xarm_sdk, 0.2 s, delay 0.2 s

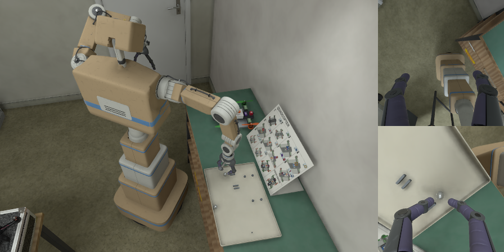R -29 -590 49, 1 0 -100, 21 98 0, 28, tips 0 -22 146, 0 22 146. L 383 144 280, 0 0 -100, 0 -100 0, 126, tips 0 75 146, 0 -74 147. Base. Camera -794 -727 1293, 60 28 -75, 41 -91 -1
right.set_servo_cartesian([-28.9, -589.7, 49.0, 179.9, 0.3, 167.9])
right.set_gripper_position(187)
right.move_thumb(0.0, -22.4, 146.2)
right.move_index(0.0, 21.9, 146.3)
left.set_servo_cartesian([383.1, 143.7, 279.8, -179.9, 0.0, 0.0])
left.set_gripper_position(850)
left.move_thumb(0.0, 74.5, 146.0)
left.move_index(0.0, -74.1, 146.5)
base.move(0.0, 0.0, 0.0)

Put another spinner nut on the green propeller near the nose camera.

right.set_servo_cartesian([-28.8, -592.2, 29.8, 179.9, 0.3, 168.4])
right.set_gripper_position(184)
right.move_thumb(0.0, -21.6, 146.1)
right.move_index(0.0, 22.0, 146.2)
left.set_servo_cartesian([383.0, 143.7, 279.8, -179.9, 0.0, 0.0])
